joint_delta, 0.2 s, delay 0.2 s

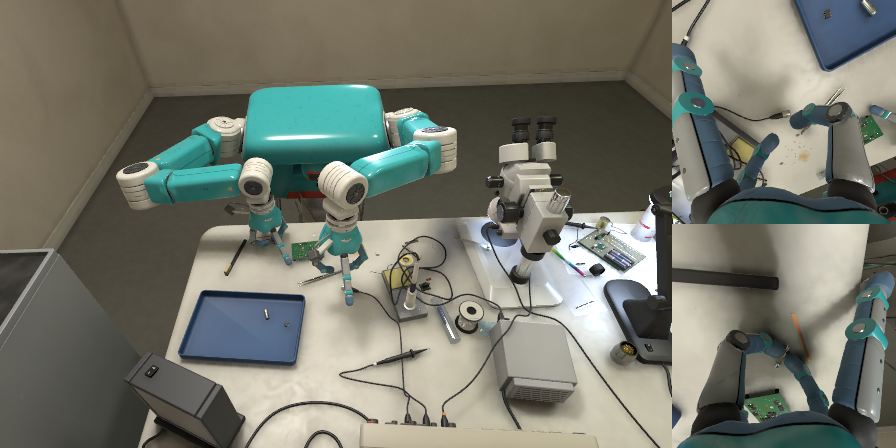R joints 106 53 -63 115 103 -97 -38, 431 -119 -1, 0 1 -100, -57 82 1, 6, tips 0 -10 111, 93 0 111, 0 9 111, -94 0 111. L joints 127 34 -80 59 -74 94 -27, 609 58 95, 13 -5 -99, 16 -98 8, 21, tips 0 17 111, 97 0 108, 0 -17 111, -96 0 108. Torso joints 126. Camera 1135 58 760, -71 -1 -71, 2 100 -3

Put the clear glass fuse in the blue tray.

R499500499501499501500495t500503498i502500499m500495497r499500499 L500500500499500500500499t500500500i500500500m500500500r500500500
